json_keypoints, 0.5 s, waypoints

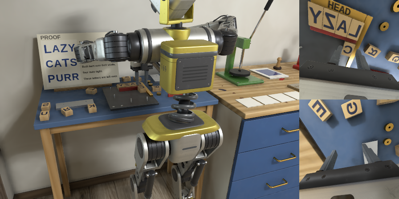R 468 -190 77, 0 0 -100, 8 100 0, 74. L 366 37 63, 0 0 -100, 9 -100 0, 40. Base. Camera -779 378 490, 87 -29 -41, -32 -95 1
{"right": {"points": [468.7, -189.7, 196.9, 464.8, -236.3, 76.9, 472.1, -142.8, 77.0]}, "left": {"points": [365.9, 37.2, 182.7, 368.7, 7.4, 62.7, 363.2, 67.0, 62.7]}, "base": [0.0, 0.0, 0.000]}

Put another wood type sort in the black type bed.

{"right": {"points": [469.1, -189.7, 197.1, 465.2, -236.3, 77.0, 472.6, -142.8, 77.2]}, "left": {"points": [472.4, 20.1, 188.2, 496.7, 3.0, 68.2, 447.8, 37.5, 68.3]}, "base": [-0.1, 0.0, 0.000]}
